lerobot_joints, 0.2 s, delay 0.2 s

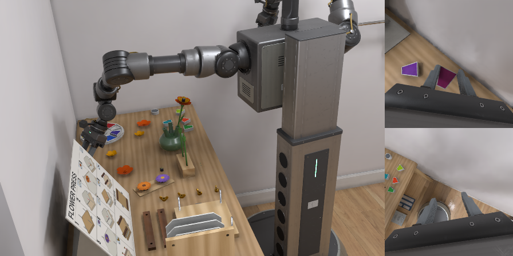R joints 139 20 -109 126 -62 14 -13, 467 -109 364, 37 10 -92, 48 -87 10, 59. L joints -3 99 -38 93 -64 -29 25, 212 809 72, -20 59 -78, 95 33 0, 42. Torso joints 675. Base. Camera -1322 848 962, 84 -27 -47, -34 -94 -6
{"right_j1.pos": 139.1, "right_j2.pos": 20.3, "right_j3.pos": -109.1, "right_j4.pos": 125.6, "right_j5.pos": -62.0, "right_j6.pos": 13.8, "right_j7.pos": -13.1, "right_grip.pos": 54, "left_j1.pos": -3.1, "left_j2.pos": 98.7, "left_j3.pos": -37.6, "left_j4.pos": 93.2, "left_j5.pos": -64.4, "left_j6.pos": -29.1, "left_j7.pos": 25.1, "left_grip.pos": 38, "t1.pos": 675.0, "forward.pos": 0.0, "left.pos": 0.0, "turn_left.pos": 0.0}

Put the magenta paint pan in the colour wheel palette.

{"right_j1.pos": 139.1, "right_j2.pos": 20.4, "right_j3.pos": -109.1, "right_j4.pos": 125.7, "right_j5.pos": -62.0, "right_j6.pos": 13.8, "right_j7.pos": -13.1, "right_grip.pos": 54, "left_j1.pos": -3.0, "left_j2.pos": 104.6, "left_j3.pos": -43.6, "left_j4.pos": 102.8, "left_j5.pos": -49.0, "left_j6.pos": -33.4, "left_j7.pos": 12.0, "left_grip.pos": 30, "t1.pos": 674.9, "forward.pos": 0.0, "left.pos": 0.0, "turn_left.pos": 0.0}
